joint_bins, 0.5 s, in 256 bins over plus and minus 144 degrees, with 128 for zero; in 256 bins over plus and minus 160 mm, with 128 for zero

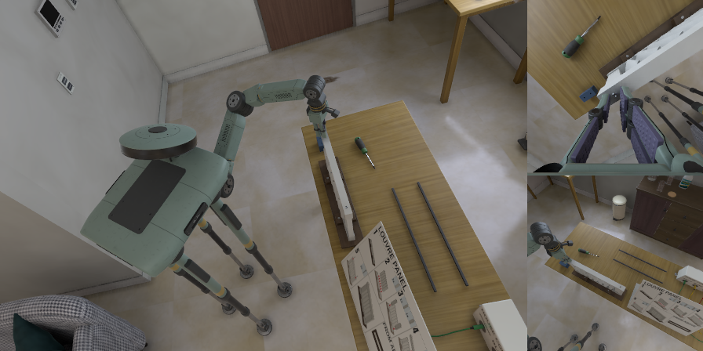R joints -7 118 76 85 62 104 3, 603 -334 1070, 0 0 -100, -100 -3 0, 15. Torso joints 617. Base. Camera -238 -848 2170, 40 47 -79, 47 -84 -26

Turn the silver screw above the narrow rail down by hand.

128 128 128 128 128 128 71 33 127 128 128 128
